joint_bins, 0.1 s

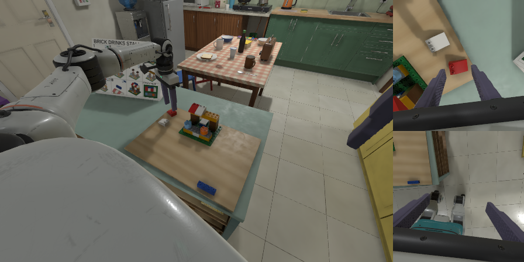R joints 138 25 -100 96 -46 97 -110, 363 -83 370, 0 0 -100, 0 -100 0, 128. L joints 84 60 -88 53 -90 86 -18, 514 559 66, 0 0 -100, 19 98 0, 58. Torso joints 370. Base. Head 41 45. Camera 131 54 511, 53 46 -71, 66 -75 0

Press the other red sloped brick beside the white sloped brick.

128 128 128 128 128 128 128 255 126 128 128 127 128 126 127 115 128 128 128 128 128 128
